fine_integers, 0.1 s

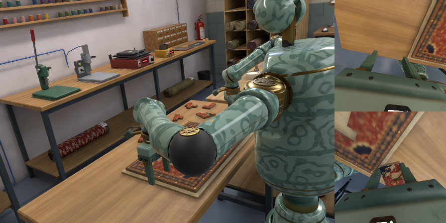R 371 -265 943, -1 -1 -100, 76 -65 0, 54. L 331 391 1014, -1 0 -100, 0 -100 0, 69. Base. Camera -181 964 1511, 58 -73 -36, -81 -58 -12
37103,-26484,94276,28504,13103,-143,5370,33120,39133,101406,31406,-13,-127,6870,0,0,0

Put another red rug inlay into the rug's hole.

38656,-21381,94337,29703,10191,-24,4375,33113,39145,101396,31393,-12,-124,6870,3,1,1
